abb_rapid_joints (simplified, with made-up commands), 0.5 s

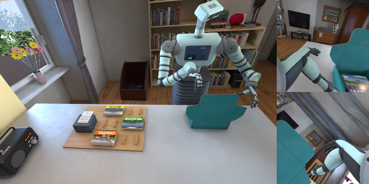R joints 34 12 -34 127 -8 -84 65, 521 -48 1035, 78 5 -62, 62 5 79, 66, tips 13 0 105, 18 78 105, 3 79 105. L joints 1 42 1 128 55 -56 88, 465 248 910, 37 -74 -56, -90 -44 0, 81, tips 12 24 96, 18 -102 97, 4 -103 98. Torso joints 227. Base. Camera 1234 -242 1494, -80 -20 -57, -18 98 -8
T_ROB_R: MoveAbsJ [34.3,11.8,-33.8,126.9,-8.1,-84.2,64.6], v10, fine, tool0;
T_ROB_R: g_MoveTo 66.1;
T_ROB_R: Set_thumb [12.6,-0.1,104.8];
T_ROB_R: Set_index [17.8,78.3,105.3];
T_ROB_R: Set_middle [3.5,78.8,105.4];
T_ROB_L: MoveAbsJ [0.8,42.2,1.1,128.4,55.1,-56.1,88.2], v10, fine, tool0;
T_ROB_L: g_MoveTo 80.6;
T_ROB_L: Set_thumb [12.3,23.7,95.7];
T_ROB_L: Set_index [18.1,-102.1,96.5];
T_ROB_L: Set_middle [3.6,-102.6,97.7];
Set_torso [226.6];
Set_base [0.0,0.0,0.0];

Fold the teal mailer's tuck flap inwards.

T_ROB_R: MoveAbsJ [46.0,7.6,-44.1,113.6,-9.9,-91.7,79.0], v200, fine, tool0;
T_ROB_R: g_MoveTo 66.3;
T_ROB_R: Set_thumb [12.7,-0.2,104.7];
T_ROB_R: Set_index [17.7,78.4,105.3];
T_ROB_R: Set_middle [3.5,79.0,105.4];
T_ROB_L: MoveAbsJ [0.6,41.9,1.2,128.7,54.6,-56.4,88.6], v10, fine, tool0;
T_ROB_L: Set_thumb [12.1,23.2,95.9];
T_ROB_L: Set_index [18.1,-102.1,96.6];
T_ROB_L: Set_middle [3.2,-102.3,97.5];
Set_base [-0.1,0.2,0.0];
